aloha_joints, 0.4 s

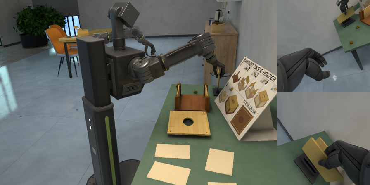R joints 113 24 -124 82 75 -68 93, 644 -162 113, 0 0 -100, 85 -52 1, 1, tips 13 32 105, 17 48 106, 3 45 105, -11 41 103, -24 42 92. L joints -25 99 42 121 96 -64 16, 448 309 205, 0 -1 -100, -92 39 0, 20, tips 12 -23 104, 18 -55 106, 3 -56 106, -11 -56 102, -23 -58 92. Torso joints 595. Base. Camera -497 -1117 592, 47 80 -37, 85 -52 -6
[-0.440, 1.721, 0.737, 2.118, 1.676, -1.115, 0.284, 0.25, 0.012, -0.023, 0.104, 0.018, -0.055, 0.106, 0.003, -0.056, 0.106, -0.011, -0.056, 0.102, -0.023, -0.058, 0.092, 1.973, 0.417, -2.157, 1.435, 1.317, -1.192, 1.630, 0.02, 0.013, 0.032, 0.105, 0.017, 0.048, 0.106, 0.003, 0.045, 0.105, -0.011, 0.041, 0.103, -0.024, 0.042, 0.092, 0.595, 0.000, 0.000, 0.000]

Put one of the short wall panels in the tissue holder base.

[-0.441, 1.722, 0.736, 2.118, 1.675, -1.113, 0.284, 0.25, 0.012, -0.023, 0.105, 0.018, -0.055, 0.106, 0.003, -0.056, 0.106, -0.011, -0.056, 0.102, -0.023, -0.058, 0.092, 2.103, 0.530, -2.114, 1.608, 1.357, -1.154, 1.410, 0.00, 0.014, 0.046, 0.100, 0.017, 0.040, 0.103, 0.004, 0.043, 0.104, -0.010, 0.039, 0.102, -0.023, 0.042, 0.092, 0.595, 0.000, 0.000, 0.000]
